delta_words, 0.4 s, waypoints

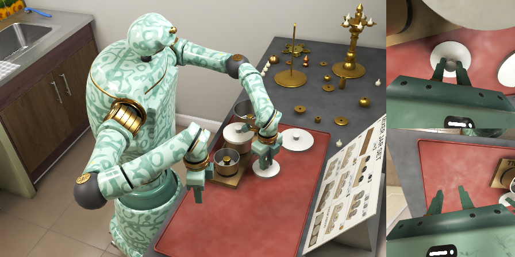R -60 885 777, -1 100 0, 12 0 99, 37. L 172 1030 1023, 0 100 0, 77 0 64, 26. Base. Camera 1061, -6 63 77, 100 9 0

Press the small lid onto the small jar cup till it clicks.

R right 0 L left 3 up 27 near 3 ccw 1 close 26
